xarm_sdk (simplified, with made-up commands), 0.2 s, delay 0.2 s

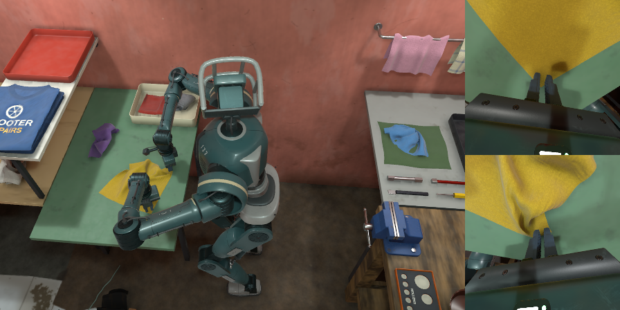R 329 -121 814, 1 0 -100, 45 -89 0, 8. L 379 97 814, 1 0 -100, -89 -45 -1, 11. Base. Camera -60 918 2274, 6 -61 -79, -100 -8 -1
right.set_servo_cartesian([328.7, -121.0, 813.6, 179.8, -0.4, 26.9])
right.set_gripper_position(63)
left.set_servo_cartesian([379.5, 97.3, 813.7, -179.5, -0.3, -63.5])
left.set_gripper_position(88)
base.move(0.0, 0.0, 0.0)

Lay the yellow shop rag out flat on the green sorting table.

right.set_servo_cartesian([309.5, -123.7, 811.6, 179.9, -0.1, 35.3])
right.set_gripper_position(70)
left.set_servo_cartesian([327.9, 100.9, 810.7, -179.5, -0.1, -54.8])
